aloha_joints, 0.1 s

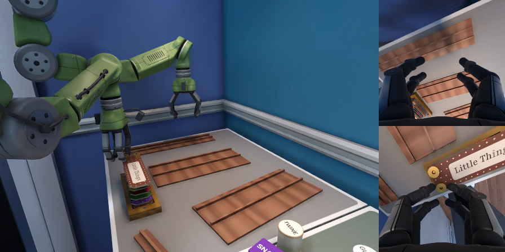R joints -62 -36 69 75 128 138 -60, 235 90 94, 0 0 -100, -35 -94 0, 23, tips 18 -20 147, 18 19 147, -18 14 145, -18 -14 145. L joints 12 -9 74 42 129 136 -83, 515 288 140, 0 0 -100, 94 -35 0, 67, tips 18 42 147, 18 -42 146, -18 -42 147, -18 42 147. Torso joints 756. Base. Camera 241 -589 386, 30 90 -31, 94 -33 -5
[0.203, -0.165, 1.296, 0.736, 2.251, 2.372, -1.447, 0.53, 0.018, 0.042, 0.147, 0.018, -0.042, 0.146, -0.018, -0.042, 0.147, -0.018, 0.042, 0.147, -1.078, -0.631, 1.212, 1.304, 2.229, 2.403, -1.051, 0.18, 0.018, -0.020, 0.147, 0.018, 0.019, 0.147, -0.018, 0.014, 0.145, -0.018, -0.014, 0.145, 0.756, 0.000, 0.000, 0.000]

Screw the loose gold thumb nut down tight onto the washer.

[0.203, -0.164, 1.295, 0.736, 2.251, 2.372, -1.446, 0.54, 0.019, 0.041, 0.147, 0.018, -0.042, 0.146, -0.018, -0.042, 0.147, -0.018, 0.042, 0.146, -1.066, -0.708, 1.300, 1.260, 2.271, 2.346, -1.520, 0.18, 0.018, -0.019, 0.146, 0.018, 0.020, 0.147, -0.018, 0.017, 0.146, -0.018, -0.017, 0.146, 0.756, 0.000, 0.000, 0.000]
